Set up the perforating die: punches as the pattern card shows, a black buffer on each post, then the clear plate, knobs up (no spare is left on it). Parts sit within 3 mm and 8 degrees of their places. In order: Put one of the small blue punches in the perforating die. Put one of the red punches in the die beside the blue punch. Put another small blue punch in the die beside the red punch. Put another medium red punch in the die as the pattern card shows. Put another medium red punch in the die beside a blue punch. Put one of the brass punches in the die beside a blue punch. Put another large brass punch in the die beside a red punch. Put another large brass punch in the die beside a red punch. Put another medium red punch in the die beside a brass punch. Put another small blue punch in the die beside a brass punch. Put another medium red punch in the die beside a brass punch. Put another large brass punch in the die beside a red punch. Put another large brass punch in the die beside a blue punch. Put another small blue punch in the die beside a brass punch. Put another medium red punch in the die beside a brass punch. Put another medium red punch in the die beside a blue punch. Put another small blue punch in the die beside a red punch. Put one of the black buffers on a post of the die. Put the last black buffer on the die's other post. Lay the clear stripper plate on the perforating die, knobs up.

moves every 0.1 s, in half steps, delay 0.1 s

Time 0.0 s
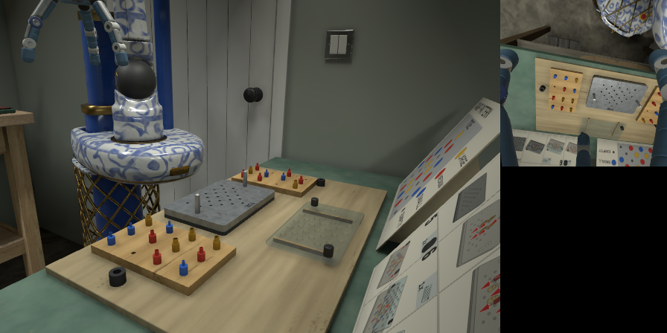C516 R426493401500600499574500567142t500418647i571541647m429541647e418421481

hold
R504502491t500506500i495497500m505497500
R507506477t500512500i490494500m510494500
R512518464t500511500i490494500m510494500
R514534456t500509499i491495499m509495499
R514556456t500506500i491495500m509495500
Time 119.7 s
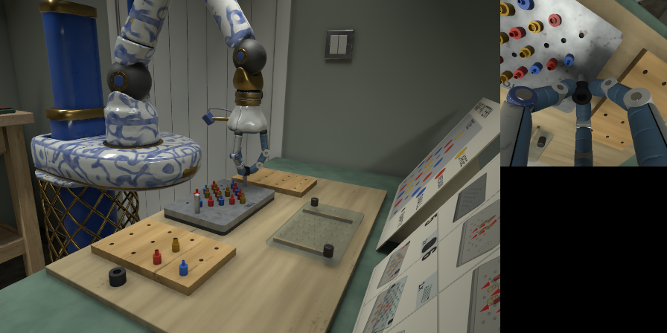C516 R499552436500600500549500587016t500483646i513507647m486508646e453428463

R500510500m506494496
R500512500
R500512500
R500510500
R500510500
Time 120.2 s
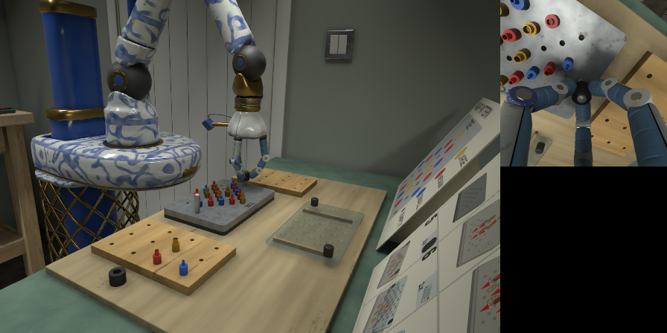C516 R499556435500600500549500587016t500482646i513507646m486507646e456430462

R500510500
R500512500
R500510500
R500510500
R500508500t500505498i495496497m504497498
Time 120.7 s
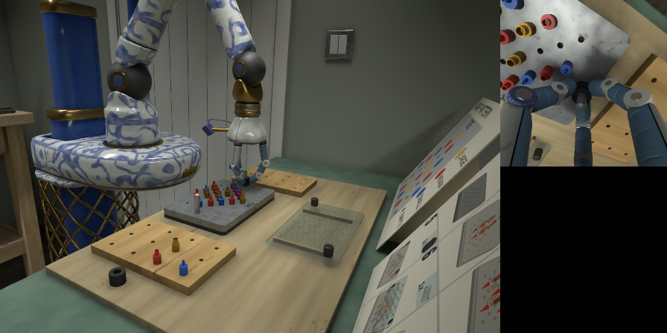C516 R499559436500600500549500587016t500482646i513507646m486507646e458431462

R500506500t500501500i499499500m501499500
Rt500499500i501500500m499500500
Rt500499500i501501500m499501500
Rt500498500i502501500m498501500
Rt500497500i502501500m498501500
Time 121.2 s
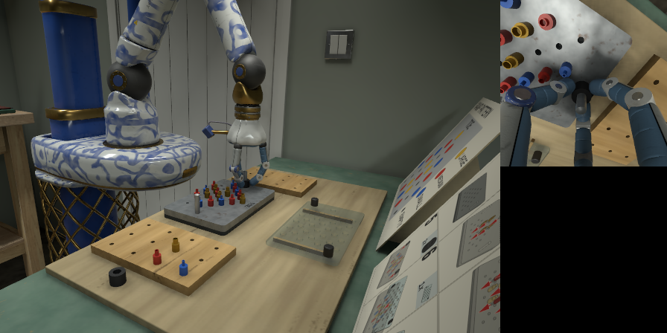C516 R499560436500600500549500587019t500481647i514508647m484508646e459431461

Ri502501500m498501500
Rt500499500i504502500
Rm498501500
Ri503502500
Rm499501500
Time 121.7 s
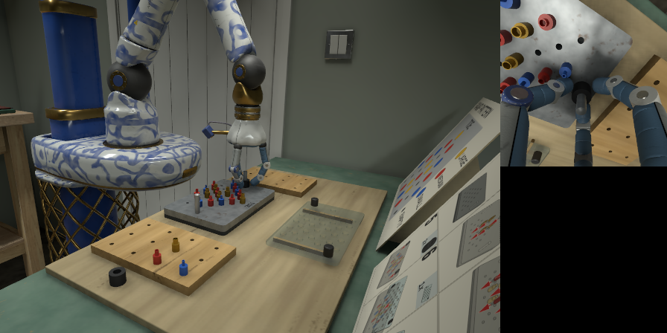C516 R499560436500600500549500587026t500478647i518510647m482510646e459431461

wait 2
R500478500
R498458495
R486450475
R477456452i499500500
R464472429
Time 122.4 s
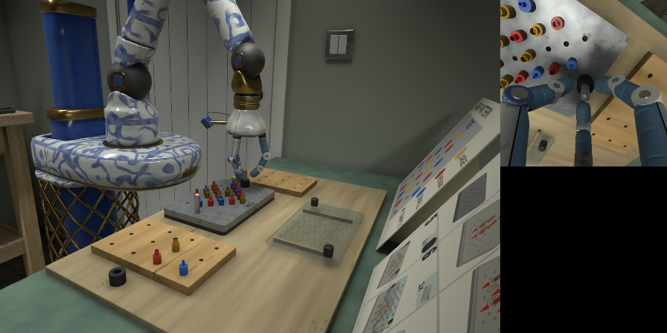C516 R498553433501600500549500587027t500478647i519511647m481511646e453428462

R456488413e495502476
R454498406
R456500407
R454500406
R453500408
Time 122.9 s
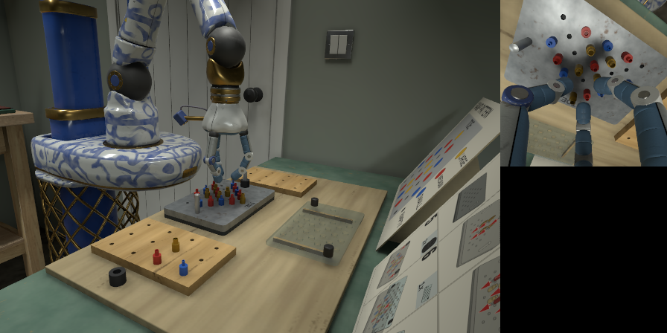C516 R487549410501600500549499587027t500478647i518511647m481511646e450429454

R453500408499500502500
R454500406
R452500405
R453500408
R454500406
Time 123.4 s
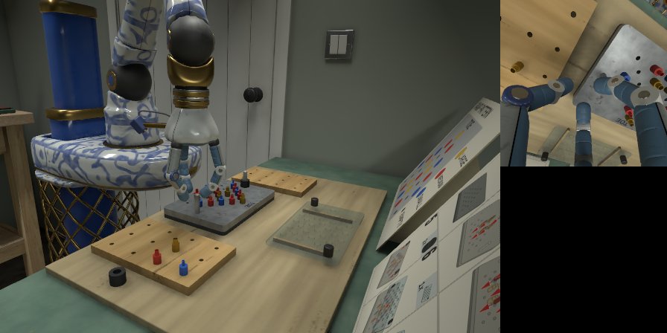C516 R474549384500600501549500587027t500478647i518511647m481511646e451433441

R454500406e500530446
R454502406e498534445
R455506408e494538441
R456518413498500499500e493542439
R462530424e494546441
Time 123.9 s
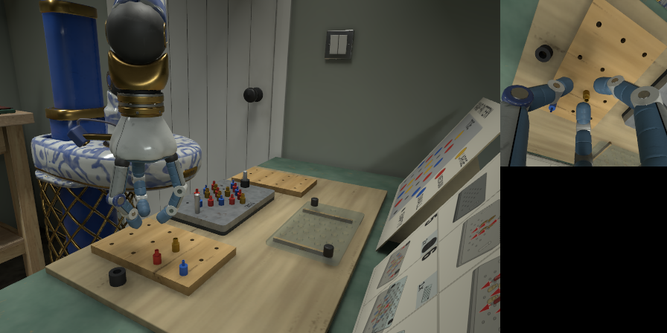C516 R462550359499600501549500587027t500478647i518511647m481511646e450442425

R475538449e497538455
R490538477
R499524493
R500508500
hold
